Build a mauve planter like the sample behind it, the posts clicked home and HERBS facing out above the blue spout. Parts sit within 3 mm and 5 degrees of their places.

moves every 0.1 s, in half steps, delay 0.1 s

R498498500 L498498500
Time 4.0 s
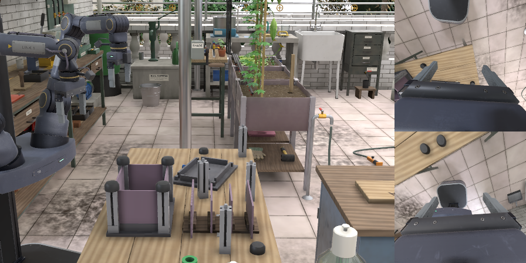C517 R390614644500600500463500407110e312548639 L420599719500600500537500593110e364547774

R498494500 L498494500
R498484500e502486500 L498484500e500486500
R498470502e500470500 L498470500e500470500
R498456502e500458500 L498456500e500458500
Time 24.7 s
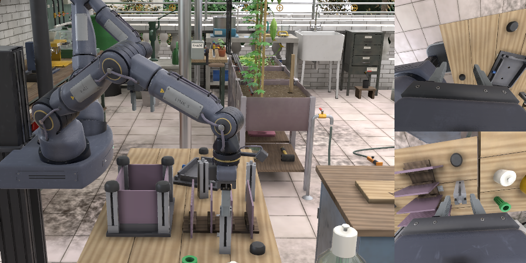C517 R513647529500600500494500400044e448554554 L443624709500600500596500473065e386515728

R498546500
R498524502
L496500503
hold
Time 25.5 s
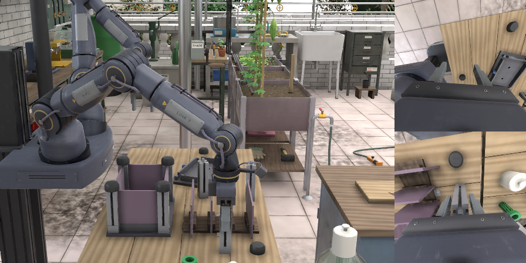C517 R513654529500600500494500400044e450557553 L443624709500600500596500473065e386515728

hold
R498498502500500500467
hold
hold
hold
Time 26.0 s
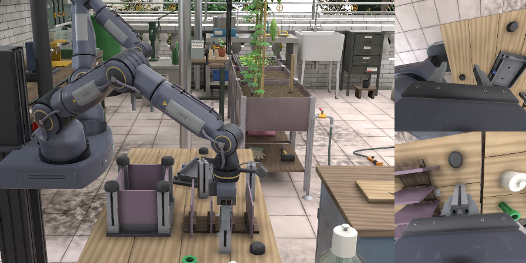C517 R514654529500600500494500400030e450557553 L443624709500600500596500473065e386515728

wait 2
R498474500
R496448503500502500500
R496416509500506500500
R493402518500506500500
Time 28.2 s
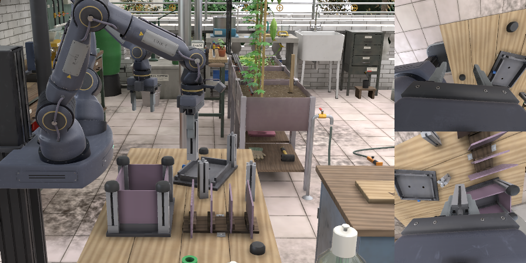C517 R490615603500600500473500404030e425520579 L443624709500600500596500473065e386515728

R465510606500506500500
R465518606500506500500
R464528602502506500500
R464538602502506500500
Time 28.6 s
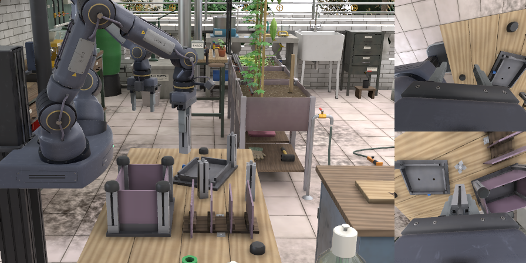C517 R484619626500600499469500405030e428520588 L443624709500600500596500473065e386515728

R470554589500506502500
R474568578500508500500
R480582559502508500500
R485586539502506500500
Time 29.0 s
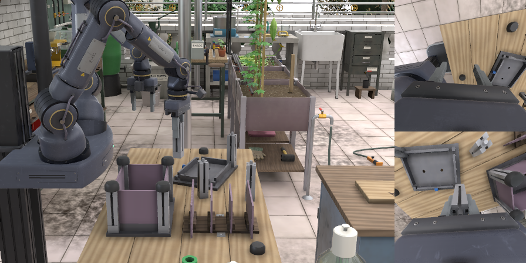C517 R479632642500600500464500407030e435524600 L443624709500600500596500473065e386515728

R490572520
R495548507
R498522500
R498508498500502500500
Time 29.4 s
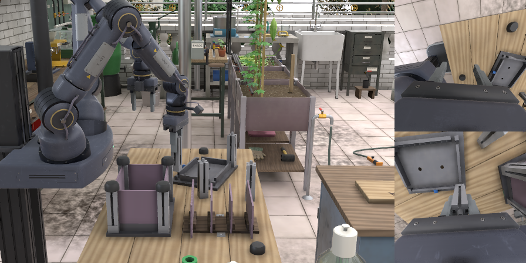C517 R478644645500600500463500407030e441528606 L443624709500600500596500473065e386515728

hold
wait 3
R499498496
hold
hold
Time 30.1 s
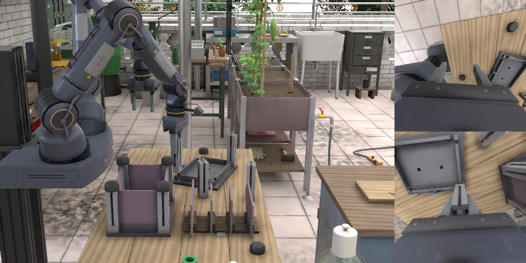C517 R478644645500600500462500408030e441528606 L443624709500600500596500473065e386515728

hold
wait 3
R495504497
R495510497500498500500
R495518497
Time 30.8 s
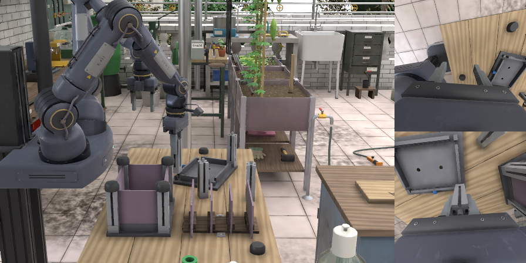C517 R478645644500600500462500407030e441528606 L443624709500600500596500473065e386515728

R498522498
R500524498
R500526500
R498526498
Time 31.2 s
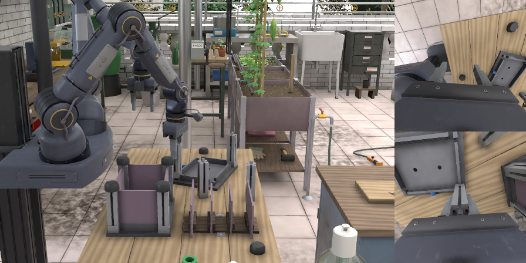C517 R478650644500600500463500407030e444531608 L443624709500600500596500473065e386515728

R498526498
R498528498
R498534498
R498536498
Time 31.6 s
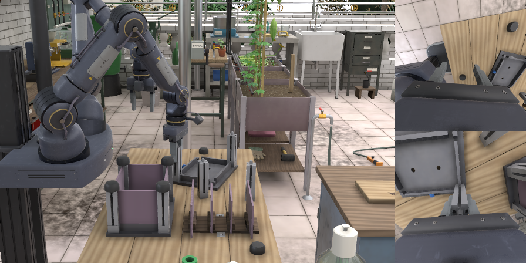C517 R478651645500600500463500407030e445532609 L443624709500600500596500473065e387515728

R498534498
R497520496
R497506496
R498496498
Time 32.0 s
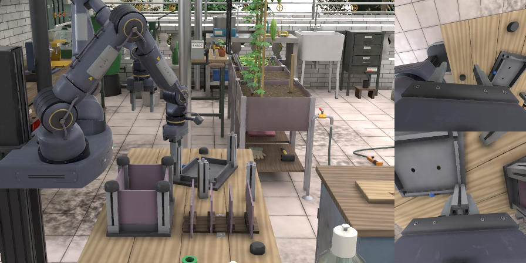C517 R478652645500600500463500407030e445532609 L443624709500600500596500473065e386515728

R498488498
hold
R498490498
hold
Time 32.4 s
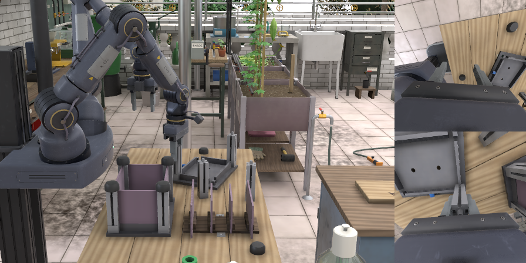C517 R478651644499600499463499407030e444531609 L443624709500600500596500473065e386515728

hold
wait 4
R500502500
R500506500501500496514
R498504498502500498500
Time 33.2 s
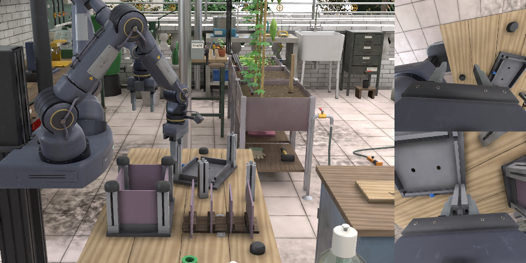C517 R478651644499600500463499407030e445531609 L443624709500600500596500473065e386515728

R498500498
hold
hold
R498500498
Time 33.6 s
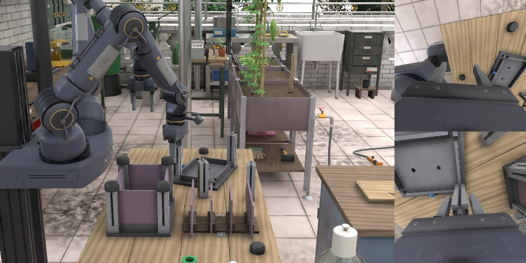C517 R478651644500600500463500407044e445531609 L443624709500600500596500473065e386515728

hold
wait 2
R498478498
R498454498
R498432498
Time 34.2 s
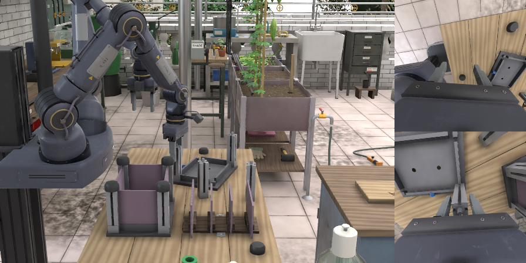C517 R478647644500600500463500407044e442529607 L443624709500600500596500473065e386515728

R500424498500498500503
R506420491500492500500
R514428477500482500506
R529452458500472500500
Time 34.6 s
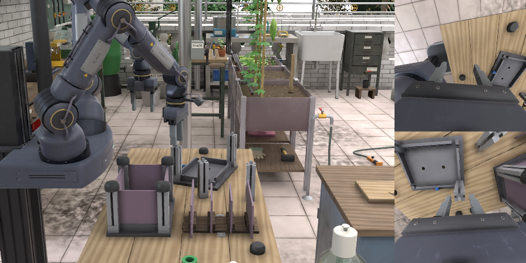C517 R479632642500600500468500405044e435523600 L443624709500600500596500473065e386515728

R540480442500466500509
R547500434500464500500
R547510434500464500500
R545514437500462500503
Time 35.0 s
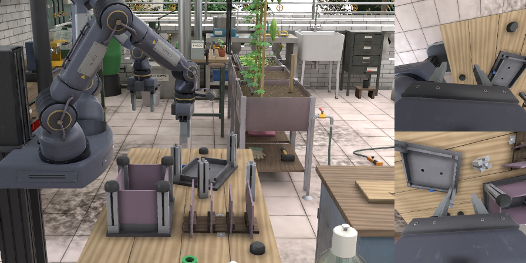C517 R488630630500600500493500400053e437525592 L443624709500600500596500473065e386515728

R545514435500462500500e525524459
R545514435500466498500
R543518439500470498500
R532520455500478500500
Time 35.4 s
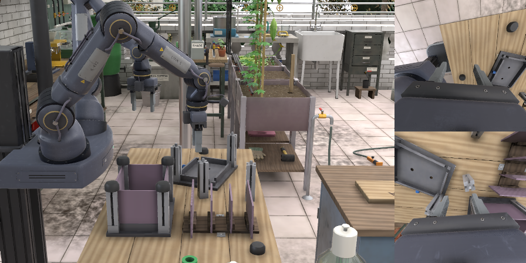C517 R498633617500600500518500402056e442530584 L443624709500600500596500473065e386515728

R523518469500484500500
R509510484
hold
hold
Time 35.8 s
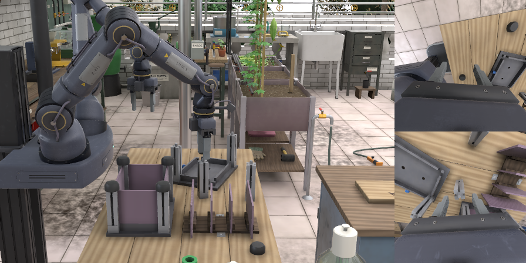C517 R501636613500600500525500403056e444532582 L443624709500600500596500473065e386515728

hold
hold
hold
hold
R498500500
hold
hold
R498498500
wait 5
R498518500500500500496
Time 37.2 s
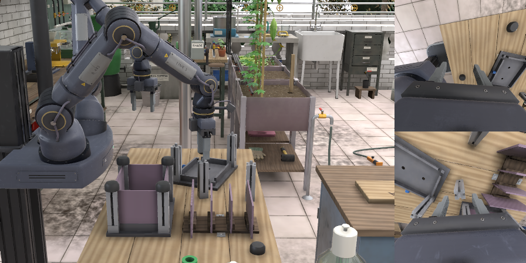C517 R501636613500600500524500403056e444532582 L443624709500600500596500473065e386515728

R498540500500498500491
R498562500
R498570500500498500497
R498560500
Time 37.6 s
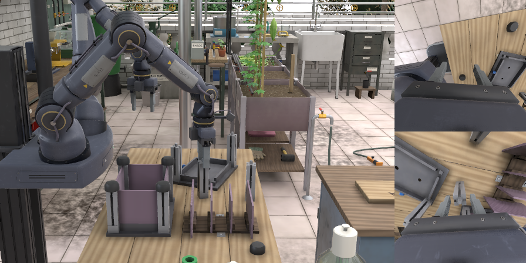C517 R501648613500600500525500403044e450537584 L443624709500600500596500473065e386515728

R498546500
R498524500
hold
hold
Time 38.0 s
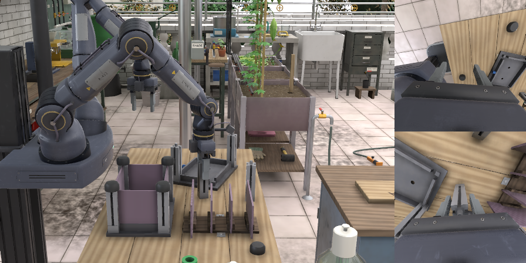C517 R501654613500600500526500403044e453540585 L443624709500600500596500473065e386515728

R498498500500500498460
R498498500500500498460
R498498500500500500460
hold
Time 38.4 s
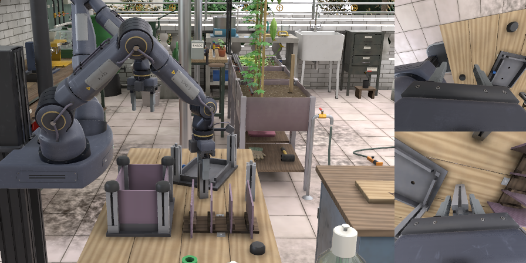C517 R501654613500600500526500403044e452540585 L443624709500600500596500473065e386515728

hold
R500498498500500500470
hold
hold
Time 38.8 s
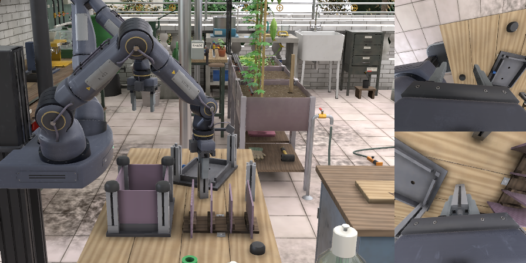C517 R501654613500600500526500403030e453540585 L443624709500600500596500473065e386515728

R498498500
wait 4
R498476502500492500500
R498454509500482500500
R496440531500474500500
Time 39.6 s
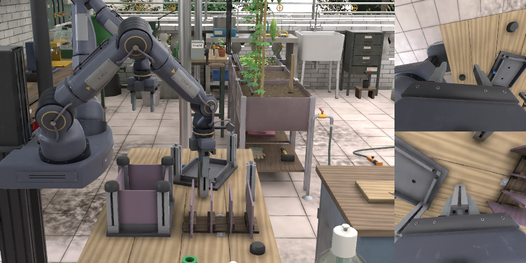C517 R501650614500600500531500405030e451538584 L443624709500600500596500473065e386515728

R493440558500470500500
R492454585500468500500
R492476599500466500500
R492492607500466500500
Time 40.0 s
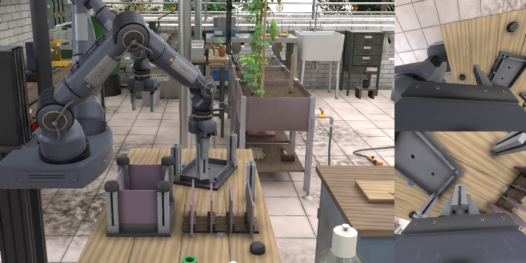C517 R500641630500600500552500415030e450536590 L443624709500600500596500473065e386515728

R490498608500466500500
R490500608500468500500
R490500610502466498500e523528557
R490502610502466498500
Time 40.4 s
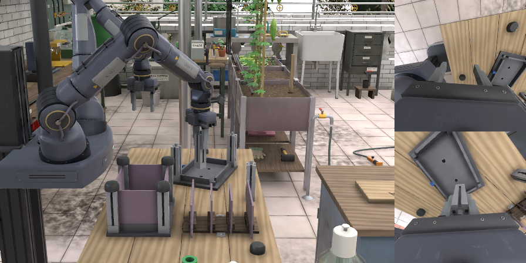C517 R498641652500600500571500429030e454540603 L443624709500600500596500473065e386515728

R491502605502468500500
R492502607500468500500
R491504605500468500500
R490506600500470500500
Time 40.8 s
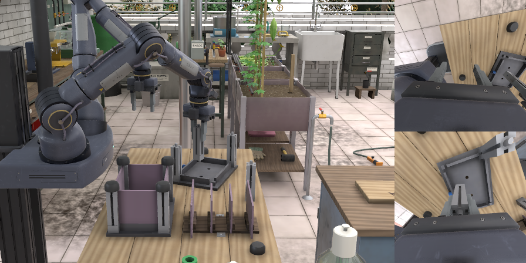C517 R497641675500600500585500448030e457548617 L443624709500600500596500473065e386515728

R490506589502472500500
R493508569502480498500
R496510543502488498500
R497506519500494500500
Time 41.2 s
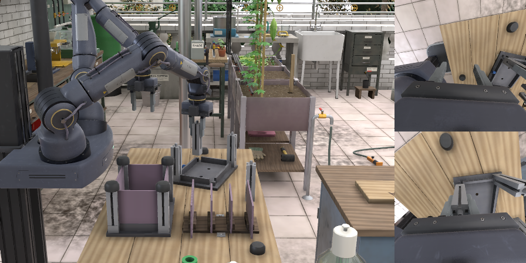C517 R496644690500600500592500461030e458555628 L443624709500600500596500473065e386515728

hold
R498498498
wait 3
R499498496
hold
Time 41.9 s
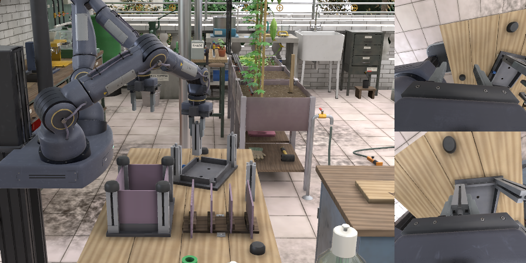C517 R496644690500600500593500462030e458555629 L443624709500600500596500473065e386515728

hold
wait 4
R498502500
R499510504
R498518502
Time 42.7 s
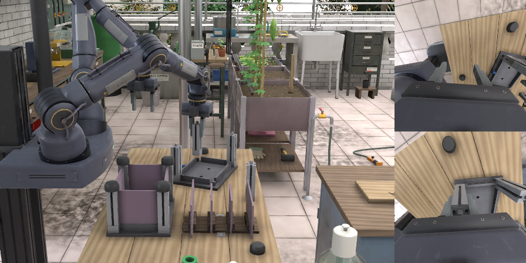C517 R496645691500600500593500462030e458556629 L443624709500600500596500473065e386515728

R498524500
R497528496
R497528496
R499528496
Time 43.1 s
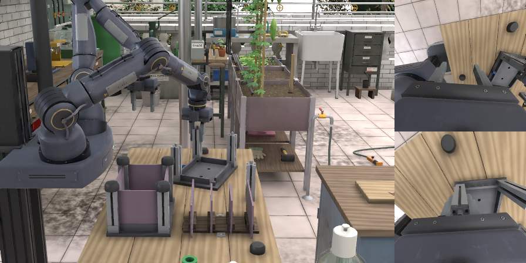C517 R496651691500600500593500462030e459559630 L443624709500600500596500473065e386515728

R500530498
R500536498
R498546498
R498546498
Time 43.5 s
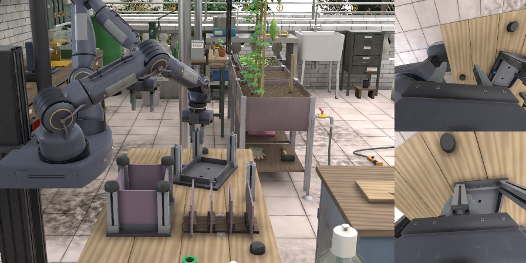C517 R496651691500600500593501462030e460560631 L443624709500600500596500473065e387515728

R498542498
R498526498
R498506498
R498496498
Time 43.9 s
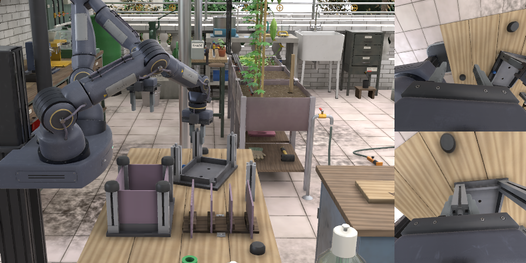C517 R496651691500600500593501462030e460560630 L443624709500600500596500473065e386515728

R498488498
R498486498
hold
hold
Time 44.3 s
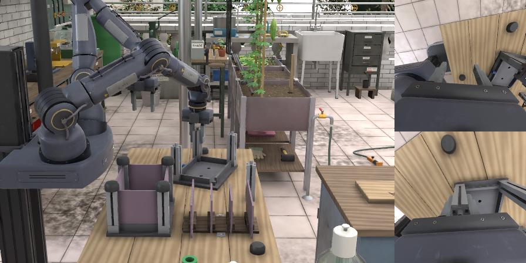C517 R496651691499600501593501462030e459559630 L443624709500600500596500473065e386515728

hold
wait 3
R497500496
R497504496496500499514
R497504496
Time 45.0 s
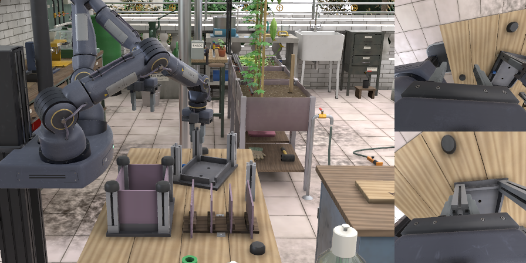C517 R496651691500600501593501462030e459559630 L443624709500600500596500473065e386515728

hold
hold
hold
hold
hold
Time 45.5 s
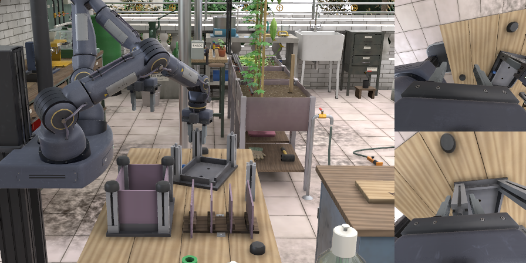C517 R496651691500600500593500462044e459559630 L443624709500600500596500473065e386515728

R498474498
R498448498
R498422498
R499412494
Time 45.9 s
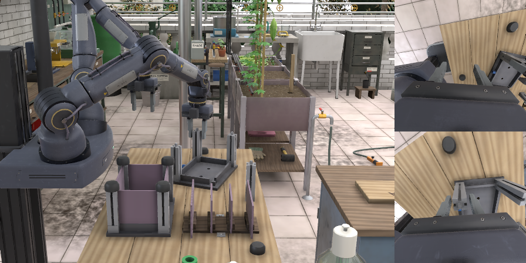C517 R496642691500600500593500462044e457555629 L443624709500600500596500473065e386515728

R510404478500498500500e490464469
R522412455500494500504e496468456
R539442424500492500500e505476440
R545482406500490500506
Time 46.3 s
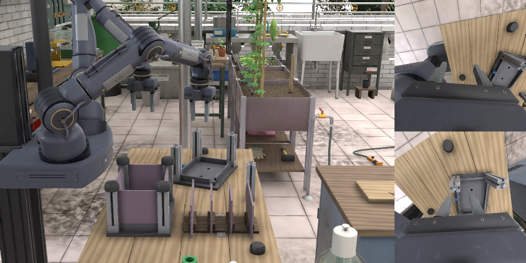C517 R501626683500600500594500465046e456548621 L443624709500600500596500473065e386515728

R551506395500490500500
R553510392500490500500
R553510392500490500500
R551510395500490500504
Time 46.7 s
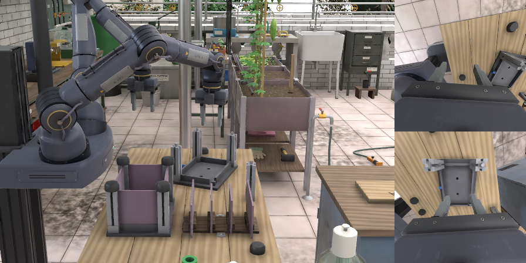C517 R512627661500600500596500472050e459547607 L443624709500600500596500473065e386515728

R551510395500490500500
R552510397500492500500
R552510397500492498500
R553512394500490498500
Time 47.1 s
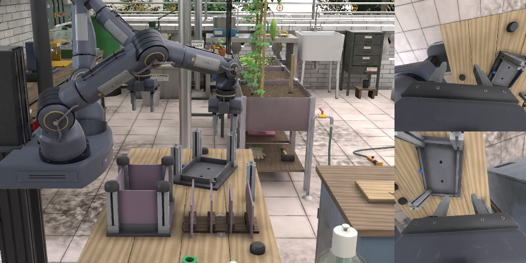C517 R523630640500600500598500479054e461550595 L443624709500600500596500473065e386515728

R553512394500490500500
R553514394500490500503
R550516399500490500500
R546516408500492498500
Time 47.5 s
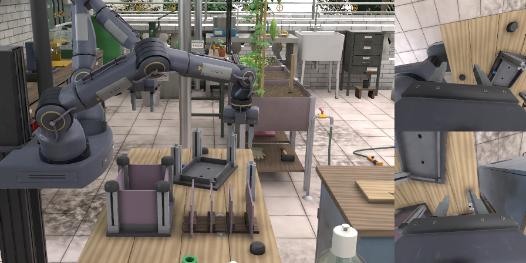C517 R534633618500600501599500486054e464556587 L443624709500600500596500473065e386515728

R533516429500494498500
R522516453
R508508480498498500500
R503502493
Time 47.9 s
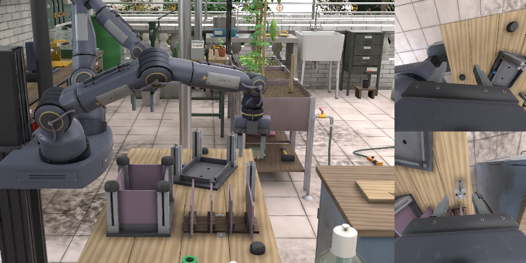C517 R539636607500600500599500489057e466561584 L443624709500600500596500473065e386515728

R498498500
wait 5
R498498500
R498498502
hold
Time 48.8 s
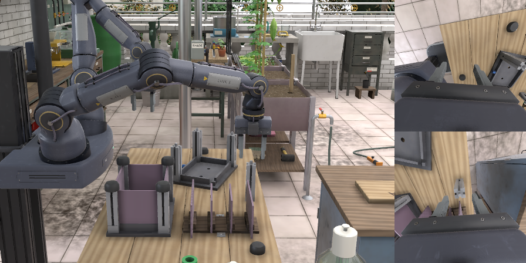C517 R539636607500600500599500489057e466561585 L443624709500600500596500473065e386515728

hold
hold
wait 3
R498518498500500500496
R496540501500500500490
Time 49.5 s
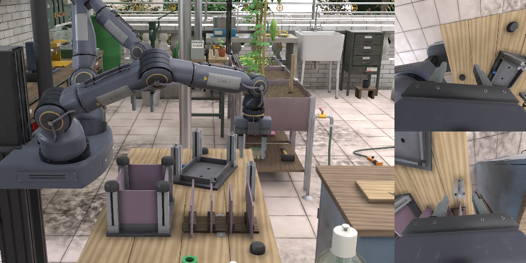C517 R539636608500600500599500489057e466562585 L443624709500600500596500473065e386515728

R496562501
R496570501500498500487e513538492
R496564501e511536492
R496548501
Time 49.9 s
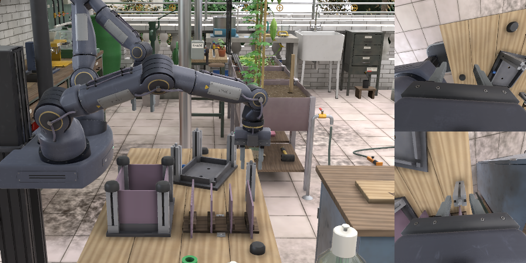C517 R539649608500600500600500490044e468568583 L443624709500600500596500473065e386515728

R498524500
R498506500
hold
R498498500502500500460
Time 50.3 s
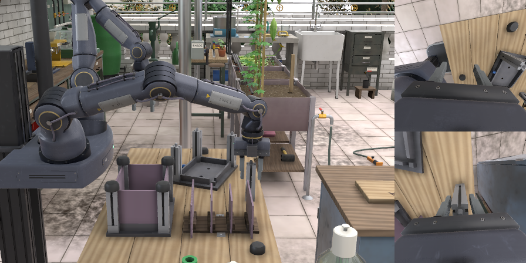C517 R539654608500600500599500490044e469570583 L443624709500600500596500473065e386515728

R498498500502500500460
R498498500500500500460
hold
R498498500500500498470
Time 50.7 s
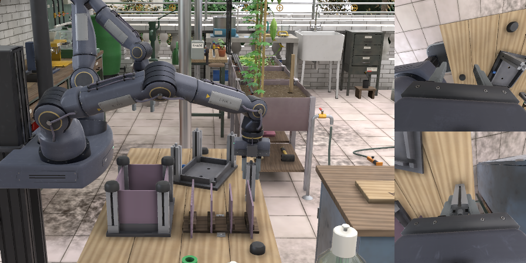C517 R539654608500600500600500490030e469570583 L443624709500600500596500473065e386515728

hold
R498498498500500500500
hold
hold
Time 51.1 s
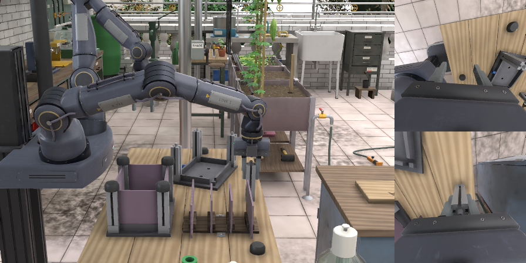C517 R539654608500600500599500490030e469570583 L443624709500600500596500473065e386515728

hold
hold
R494474503500504500500
R487452508500510500500
R462442527500516500500
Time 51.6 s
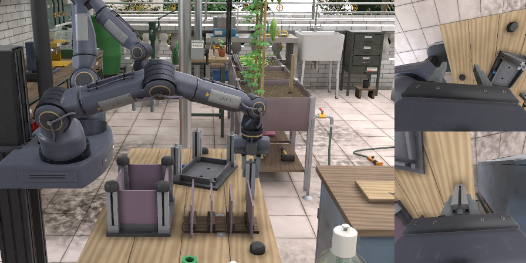C517 R538649609500600500599500487030e467566583 L443624709500600500596500473065e386515728

R438450548500520500500
R420466562500520500500
R411482570500520500500
R411494570500520502500
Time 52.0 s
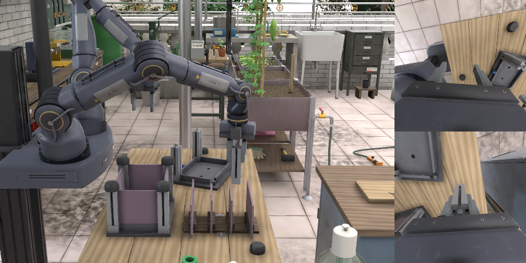C517 R523642621501600500596499473030e461552584 L443624709500600500596500473065e386515728

R420498562500518502500
R439506546500514500500
R459510530500508500500
R480508514
